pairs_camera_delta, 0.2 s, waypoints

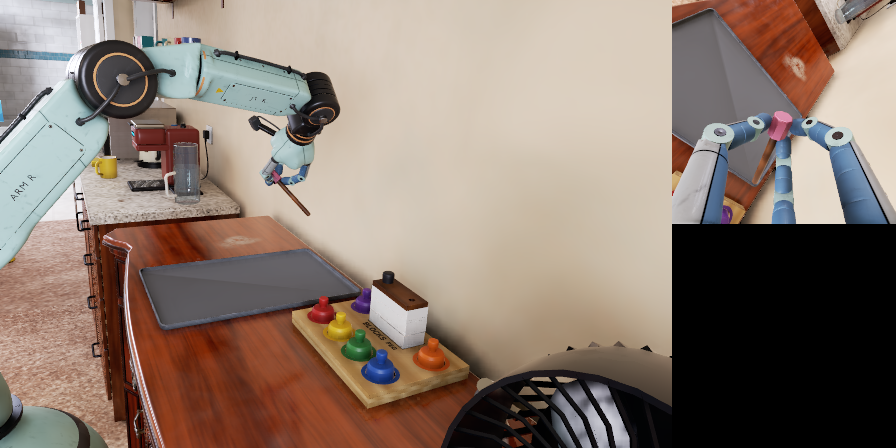R -125 -106 1118, -36 47 81, 72 -41 56, 19, tips 0 -24 149, 12 8 147, -13 7 147. Base. Camera 1480, 6 -95 -30

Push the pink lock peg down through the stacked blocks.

position x=+49 y=+0 z=-27 rotation rx=+4.2 ry=+5.2 rz=+8.6 grip=-15 thumb thumb_x=+0 thumb_y=+4 thumb_z=-1 index index_x=-1 index_y=-2 index_z=-1 middle middle_x=+1 middle_y=-2 middle_z=-2 | base forward=+0 left=+0 turn_left=+0.0
